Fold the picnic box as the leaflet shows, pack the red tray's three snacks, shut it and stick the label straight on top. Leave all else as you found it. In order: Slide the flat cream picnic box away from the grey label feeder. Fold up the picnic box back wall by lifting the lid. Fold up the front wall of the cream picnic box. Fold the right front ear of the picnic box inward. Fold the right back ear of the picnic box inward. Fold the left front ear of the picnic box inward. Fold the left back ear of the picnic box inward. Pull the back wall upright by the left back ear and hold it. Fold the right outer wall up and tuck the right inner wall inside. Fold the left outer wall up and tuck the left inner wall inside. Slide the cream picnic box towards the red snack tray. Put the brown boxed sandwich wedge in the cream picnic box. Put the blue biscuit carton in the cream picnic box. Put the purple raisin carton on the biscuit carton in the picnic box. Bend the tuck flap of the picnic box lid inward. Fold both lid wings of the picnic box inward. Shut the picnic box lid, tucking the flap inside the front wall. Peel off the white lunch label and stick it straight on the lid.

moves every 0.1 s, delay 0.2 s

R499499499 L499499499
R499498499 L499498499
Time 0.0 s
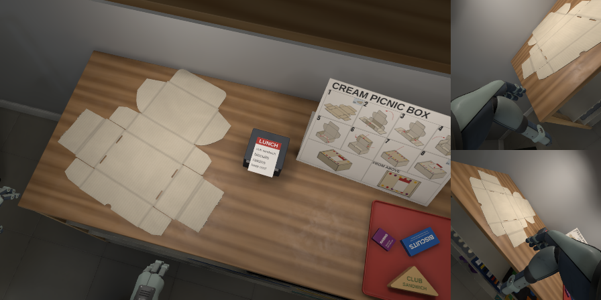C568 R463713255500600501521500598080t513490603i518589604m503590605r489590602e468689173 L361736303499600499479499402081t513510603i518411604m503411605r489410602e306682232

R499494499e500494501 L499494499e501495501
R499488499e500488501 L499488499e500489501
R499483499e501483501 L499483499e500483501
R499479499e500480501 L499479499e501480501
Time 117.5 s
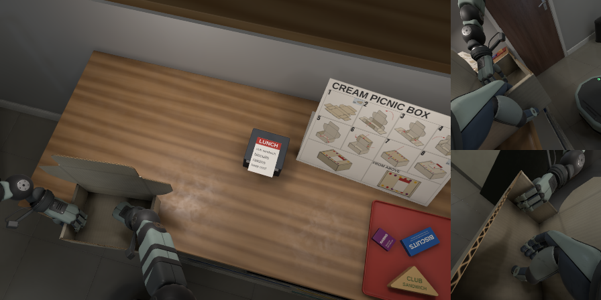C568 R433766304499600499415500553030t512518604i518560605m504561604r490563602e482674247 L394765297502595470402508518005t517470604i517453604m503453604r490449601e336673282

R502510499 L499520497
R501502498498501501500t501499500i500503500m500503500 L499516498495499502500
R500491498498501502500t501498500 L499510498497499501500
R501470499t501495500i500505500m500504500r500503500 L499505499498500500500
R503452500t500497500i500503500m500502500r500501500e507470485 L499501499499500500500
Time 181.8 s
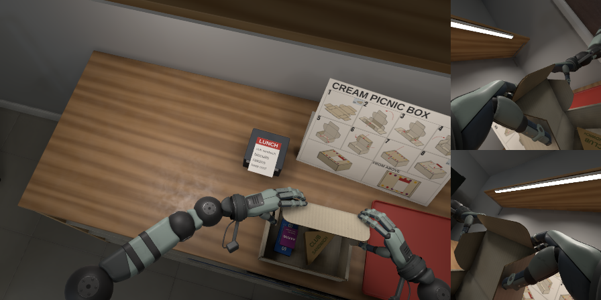C568 R588718287430550552490422562075t514496605i518584605m503583605r489583602e643689187 L544719297575566492436569467081t512509604i518410604m504410605r490411602e437689254

R496512484516496498500 L495516480514506494500m500502500
R496512484516495498500t499501500i500498501 L495517481514507494500i500504502
R495512485516495498500 L495518482514508494500
R496512486515494498500 L495519483514508495500t500499500i500505502m500503500
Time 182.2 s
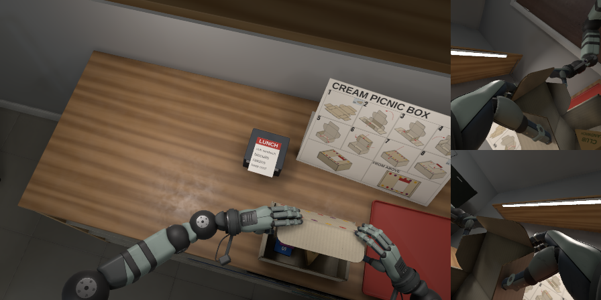C568 R586722280429539559484410541075t514495604i518583605m503583605r489583602e643696187 L542724290581558499442581488081t513509604i517409604m503410605r490411602e434695252

R497513486515493498500 L492520485515508496500
R498513487515493498500t500503501i500501500 L489519487514508497500t500499500i500505501
R499513487515493497500e491527507 L491512492508505498500m501503501
R501513487513494497500e492528502
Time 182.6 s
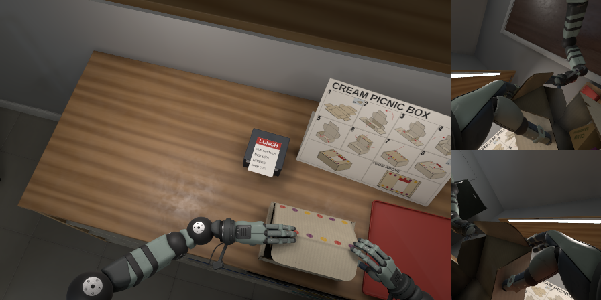C568 R585729274424527559478404515075t512495604i518582606m503583605r489583602e640707192 L539732283586551501449585516081t513510603i518411604m503410605r490411602e434701252

R502509491508496498500e494520500 Lt500498501
R501503496t500499500e497510500 Lm500503501
Re499504500 Li499503501
hold
